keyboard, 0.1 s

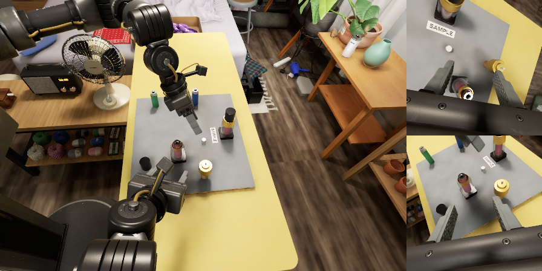R -59 495 236, 18 62 76, 97 0 -22, 60. L -2 510 409, 43 87 -24, 17 -34 -93, 66. Base. Camera 666, 4 81 58, 100 -4 0

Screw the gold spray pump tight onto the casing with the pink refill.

R> r4 s12 q1 L> d5 f4 s13 k1 q9 j4
